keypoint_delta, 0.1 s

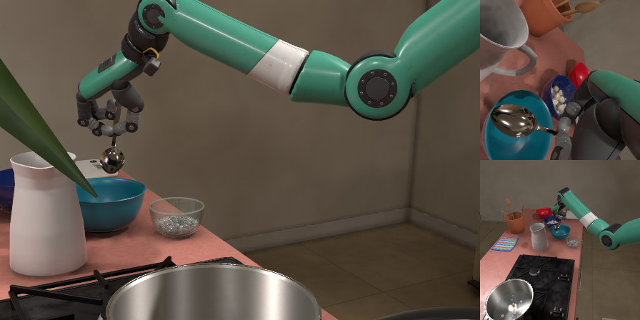R -230 246 1194, 9 91 41, -99 6 9, 0, tips 24 47 133, 28 65 135, 9 54 88. Camera 425, 0 24 97, 100 -2 0

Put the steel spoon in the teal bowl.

R483519544499502494499502494t501503499i500497499m500500500
